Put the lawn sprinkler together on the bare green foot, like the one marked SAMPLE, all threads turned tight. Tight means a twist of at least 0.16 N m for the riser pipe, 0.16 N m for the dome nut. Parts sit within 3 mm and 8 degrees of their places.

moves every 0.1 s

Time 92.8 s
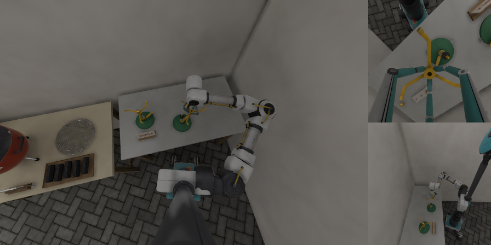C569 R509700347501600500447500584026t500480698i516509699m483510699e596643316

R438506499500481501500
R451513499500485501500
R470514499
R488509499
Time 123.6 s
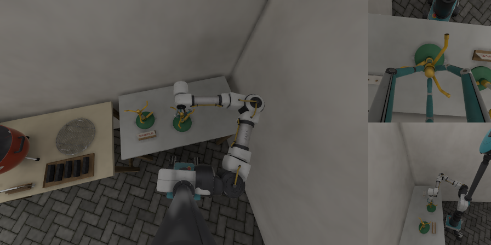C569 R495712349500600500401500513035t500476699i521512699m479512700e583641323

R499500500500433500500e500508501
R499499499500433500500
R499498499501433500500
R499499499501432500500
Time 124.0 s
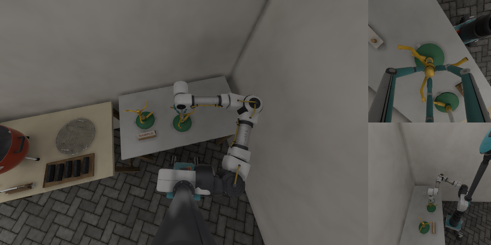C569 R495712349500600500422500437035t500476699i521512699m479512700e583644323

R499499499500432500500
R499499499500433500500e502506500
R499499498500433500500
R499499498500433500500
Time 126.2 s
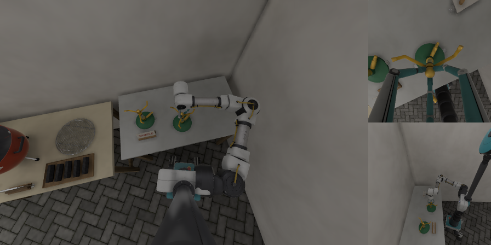C569 R495712348500600500559500420022t500483699i516508699m486510699e582649324

R499499499500567499500t500506498i490498497m507492497
R499499499500567499500m508492497
R499499499500567500500e501494499
R499499499500567500500t500507498i490497497
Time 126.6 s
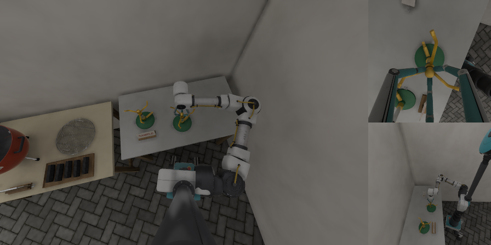C569 R495712348500600500483500401022t500483699i516508699m485509699e582647324

R499499499500567500500t500508498i489496497m510492496
R499499499500567500500e500493499
R498499499500566499500t500509497i488496496m511491495
R498499499500566499500
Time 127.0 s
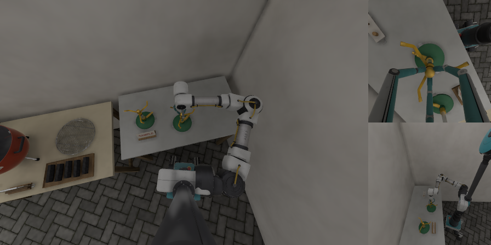C569 R495712348500600500417500444022t500483699i515508699m485509699e583644323

R498499499500567500500i487496496m511490495e500493499
R499499499500567500500
R499499499501567500500t500510497i486496496
R499499499500567500500m512490495e501491498
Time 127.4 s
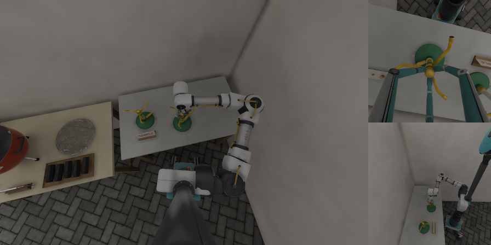C569 R495712348500600500402500521022t500483699i515508699m485509699e582641323

R499499500500567500500
R499499500500567500500
R499499500500567500500
R499499500500567500500e500491498
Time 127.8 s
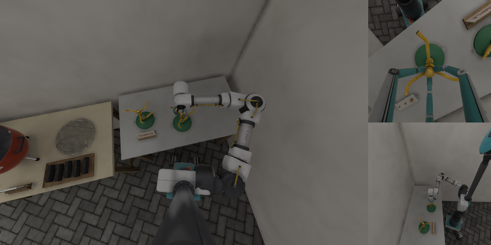C569 R495712348500600500448500585022t500483699i515508699m485508699e582639323

R499499500500567499500
R499499499500566499500
R499499499501566500500
R499499499501567500500e502490497
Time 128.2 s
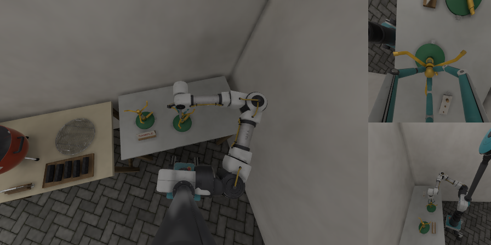C569 R495711348500600499515501599022t500482699i515508699m485508699e582635322

R499499499501567500500
R499499499500567500500
R499499499500563500500t500508498i490498497m509492497e500489497
R499499499500545500500t500503499i497499499m503497499
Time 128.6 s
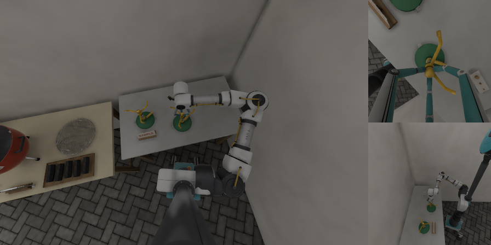C569 R495712349500600500587500549022t500483699i515508699m485508699e582632321

R499499499500521500500t500499500i501500500m500501500
R499499499500486500500t500499500m499501500
R499499499500459500500t500498500i501501500m498500500
R499499499500441500500t500498500i502501500m498501500
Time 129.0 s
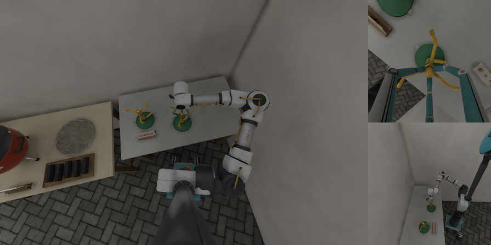C569 R495712348500600500586500550026t500480699i516509699m482509699e582631321

R499499499501435500500t500497500i503502500m498502500e502511502
R499499499501434500500i503502500
R500499499501434500500t500498500m498501500
R499499499500433499500i502501500e502511502
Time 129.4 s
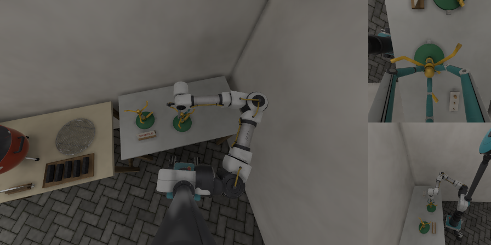C569 R495712348500600501525500597033t500477699i520511699m480511699e583635322

R499499499500433499500t500499500
R499500499500433499500i501501500e502508501
R499500499500434500500
R499499499500434500500
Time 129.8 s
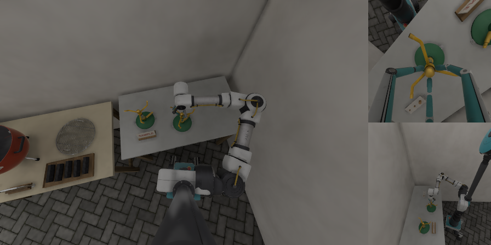C569 R495712349500600500447500585035t500476699i521512699m479512699e583638322

R499499499500434500500m500501500
R499499499500433499500e501508501
R499499499500433499500
R498499499500433500500
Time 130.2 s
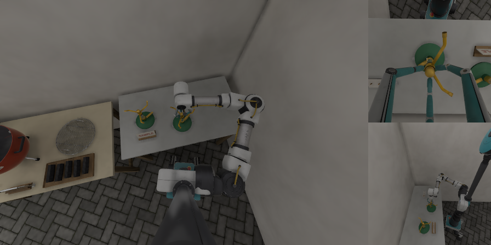C569 R495712349500600500402500521035t500476699i521512699m479512699e583642323

R498499499500434500500
R499499499501434500500e502506500
R499499499501434500500
R499499499501433499500
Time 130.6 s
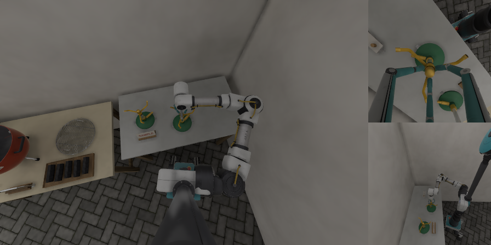C569 R495712348500600500417500444035t500476699i521512699m479512699e583644323

R499499499500433499500
R499499499500433499500e502506500
R499499499500434500500
R499499499500434500500
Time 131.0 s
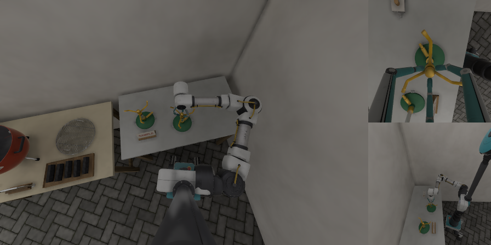C569 R495712348500600500473500404035t500476699i521512699m479512699e583646323

R499500499500434500500
R499499499500433500500e502507500
R499499499501433500500t500502500i498499500m502498500
R499499499501433500500t500504500i496498500m504497500
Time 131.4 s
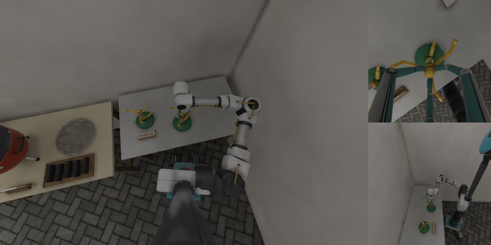C569 R495712348500600500559500419034t500477699i521512699m480512699e583649324

R499499499501437500500m504497500
R499499499500455500500t500504500i497498500m504498500e500503500
R498499499500476500500t500499500i500500501m501500500
Rt500503499i495497499m506497498
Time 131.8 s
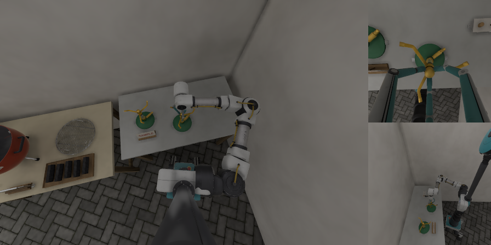C569 R495712348500600500594501466026t500480699i517510699m483509700e583650324

R499499499t500505498i493496497m508496497
Rt500504499i495497498m507496498
hold
Rt500504499i495497498m508496497
R499499499500504499500t500507498i491495497m511495496
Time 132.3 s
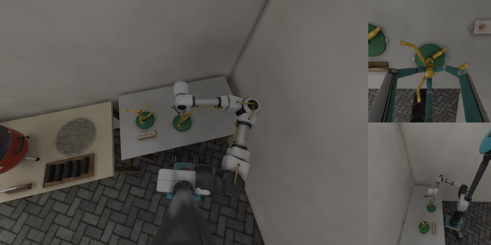C569 R495712348499600500594501467023t500482698i515508699m484508699e583650324

R499499499500522499500t500512497i485492495m517491494
R499499499500544500500t500512496i485492494
R499499499500559500500i484493494m517490493e502496499
R500499499500565500500m516489493
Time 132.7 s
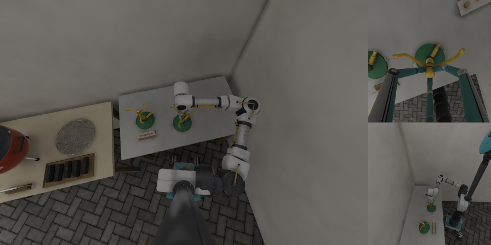C569 R495712348500600500566500425021t500483698i516507698m486509699e583649324

R499498499500566500500i483495494
R499498499500567500500e501493499
R499498499500567500500
R499498499500567500500
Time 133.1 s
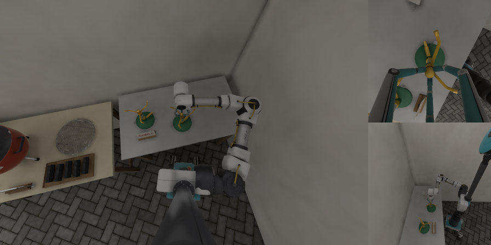C569 R495712348500600500492500400021t500483698i515507698m486509699e583647323

R499499499500567500500
R499499499500567500500i483495494m516488493e501494499
R499499499500567500500
R499498499500566500500
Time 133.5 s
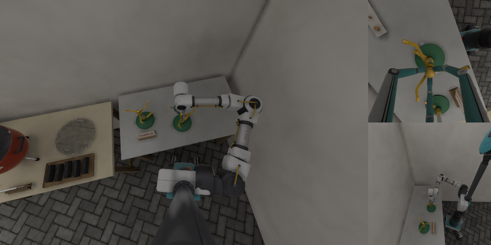C569 R495712348500600500422500437021t500483698i515508698m485509699e583645323

R499498499500566500500e502491498
R499499499500567500500
R498499499500567500500i482496494m515487493
R498499499500567500500
